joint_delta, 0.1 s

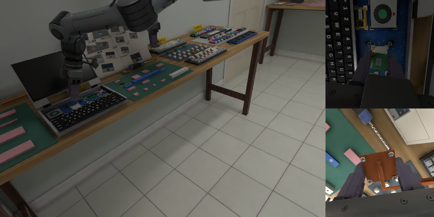R joints 92 36 -114 128 -71 -12 -19, 331 -156 109, 0 0 -100, 32 -95 0, 59. L joints 62 34 -68 60 -71 -37 140, 636 329 57, 25 17 -95, 57 -82 0, 34. Torso joints 454. Base. Camera 212 1043 446, 7 -83 -55, -100 -3 -8

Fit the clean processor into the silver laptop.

R500500500500500501500494 L503460510425501478556497 B500500500
